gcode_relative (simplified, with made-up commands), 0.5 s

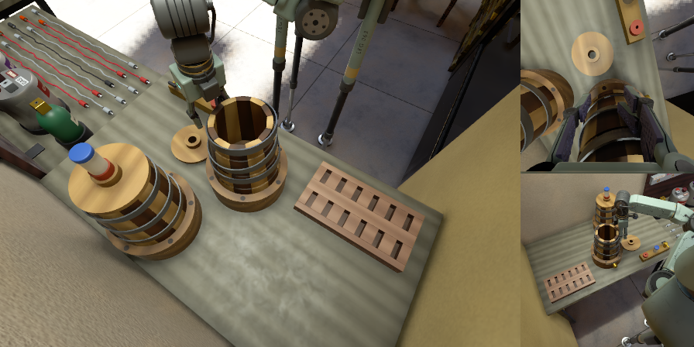R 615 -118 197, -5 -5 -100, -87 49 2, 53. Base. Camera 914 148 652, -41 -19 -89, -41 91 -1

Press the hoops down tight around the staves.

G91 G1 X2.9 Y-11.9 Z14.5 A1.2 B-0.8 C3.0 S50.9
M100 (base) 0.4 0.4 0.1
